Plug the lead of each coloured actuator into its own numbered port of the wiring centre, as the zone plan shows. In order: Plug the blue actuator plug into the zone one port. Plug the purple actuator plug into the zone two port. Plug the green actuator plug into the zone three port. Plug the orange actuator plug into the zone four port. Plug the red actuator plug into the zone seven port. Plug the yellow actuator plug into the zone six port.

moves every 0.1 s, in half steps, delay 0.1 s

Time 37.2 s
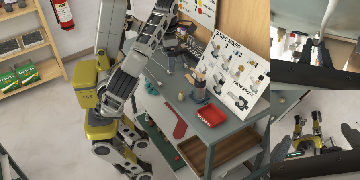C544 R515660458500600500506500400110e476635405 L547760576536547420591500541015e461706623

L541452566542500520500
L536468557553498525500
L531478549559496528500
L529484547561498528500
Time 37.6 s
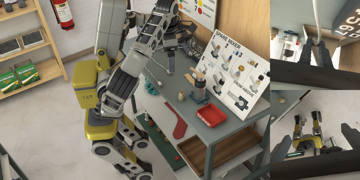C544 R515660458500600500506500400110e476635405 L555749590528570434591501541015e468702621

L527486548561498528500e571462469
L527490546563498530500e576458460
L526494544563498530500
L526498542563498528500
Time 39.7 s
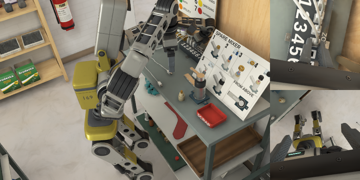C544 R515660458500600500506500400110e476636405 L570756615479588542589500546014e510696589

L500514500
hold
hold
hold
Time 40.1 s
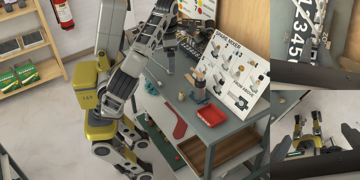C544 R515660458500600500506500400110e476636405 L569757615478588542589500546014e510697589

L502512500
L502520500
L502526500
L502530500498500500500
L502526500
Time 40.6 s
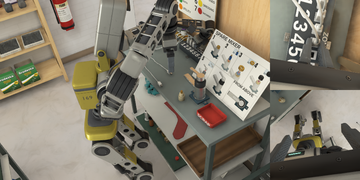C544 R514660457500600500506500400110e476636405 L569759615478588543589500546014e511698588

hold
hold
L502512502
L502502502
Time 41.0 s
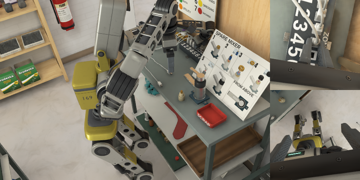C544 R514660457500600500506500400110e476636405 L570759615478587543589500546014e511699587

L502500500
L502500500498500498513
hold
hold
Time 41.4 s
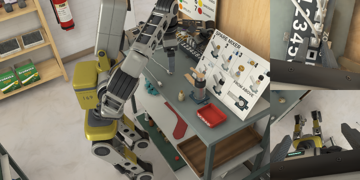C544 R515660458500600500506500400110e476636405 L570759615478588542589500546027e511698588

hold
L500494500
L500474500
L500446500
L496416496
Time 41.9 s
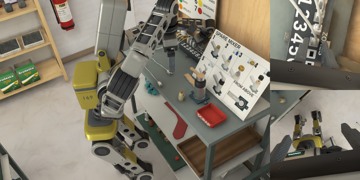C544 R515660458500600500506500400110e476636405 L570755615478588541589500546027e511697588

L489404491496500498500
L474430476477500488500
L456466460458502480500
L445490451447502475500
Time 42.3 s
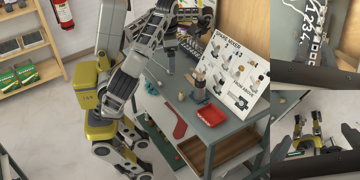C544 R515660458500600500506500400110e476636405 L566739612484593532589500546027e505687595

L442500445443502473500
L438506440441500474500
L433512436441500474500
L431518434443502473500
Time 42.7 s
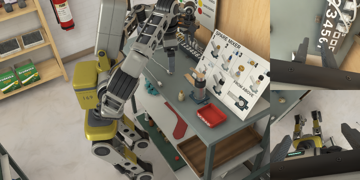C544 R515660458500600500506500400110e476636405 L553739600503600492590500544027e484689614

L431520432443502475508
L431520430443502475500
L429522431443500475500
L429526431445502475500
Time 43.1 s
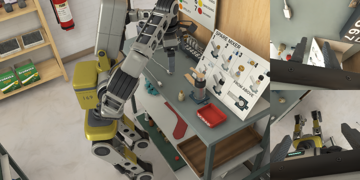C544 R515660458500600500506500400110e476636405 L537744584523584450591501542035e453698624

L429528431445502475500
L427530429451500477500
Re500500500 L422534425458500480500e421510490
L422538423471500487500
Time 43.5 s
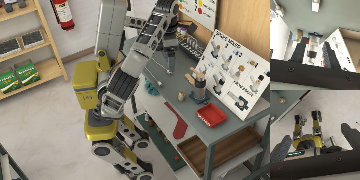C544 R515660458500600500506500400110e476636405 L523749571533560427591500541035e438699624

L426540425483500494500
L433540434
L446536445
L464532459
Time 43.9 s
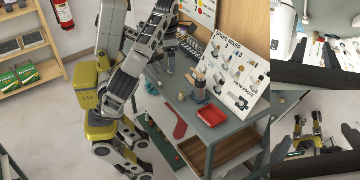C544 R515660458500600500506500400110e476636405 L508757555536550421591500541035e427700622

L479526474
L491516487
L497506494
hold
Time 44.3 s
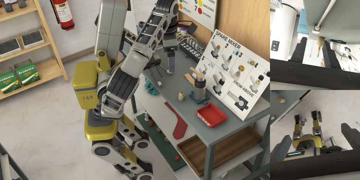C544 R515660458500600500506500400110e476636405 L504762550536550421591500541035e428700622

hold
L505522489500500500489
L510542479500498500500
L508540483
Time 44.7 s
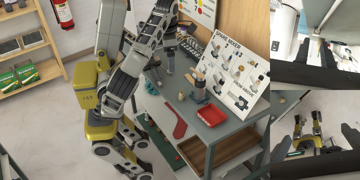C544 R515660458500600500506500400110e476636405 L505765549536550421591500541024e430700623

L503526492
L502512498
hold
L500500500
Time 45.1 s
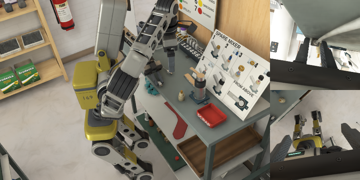C544 R515660458500600500506500400110e476636405 L506769547536550421591500542024e437701624

L500500500500500500475
hold
hold
hold
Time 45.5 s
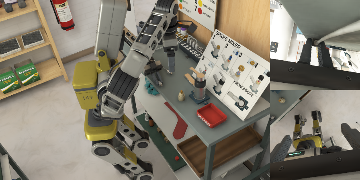C544 R515660458500600500506500400110e476636405 L506769547536550421591500542015e437701624

hold
hold
L511476507502498504500
L521456514503496510500
L530454519506488523500
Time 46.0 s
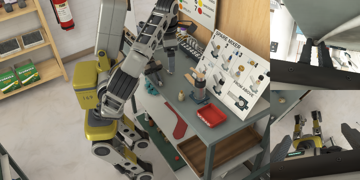C544 R515660458500600500506500400110e476636405 L507768547536551422591501542015e436701624

Re500500500 L536464523510478535500e514480503
L541468524510472541500
L543472528509464547500
L549472531507456552500
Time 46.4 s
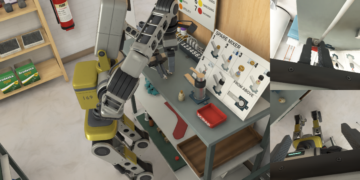C544 R515660458500600500506500400110e476636405 L514759552533563430582518554015e438698624

L552474533506446556500
L554476537504440558500
L558476538502434556500
L560478538501432552500
